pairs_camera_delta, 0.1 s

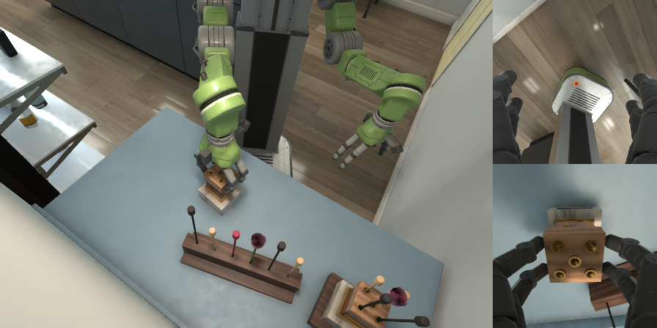R -65 25 712, -6 55 83, 76 57 -32, 64, tips 18 -40 146, 18 40 146, -18 40 147, -18 -40 146. L 351 -30 866, -8 56 83, -92 29 -28, 126, tips 18 74 147, 18 -74 147, -18 -74 147, -18 74 147. Base. Camera 1580, 7 -56 -83

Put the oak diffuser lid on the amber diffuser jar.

R: position x=+0 y=+0 z=+0 grip=+12 thumb thumb_x=+0 thumb_y=-6 thumb_z=+0 index index_x=+0 index_y=+6 index_z=+0 middle middle_x=+0 middle_y=+6 middle_z=+0 ring ring_x=+0 ring_y=-6 ring_z=+0 | L: position x=+0 y=+0 z=+0 | base forward=+0 left=+0 turn_left=+0.0
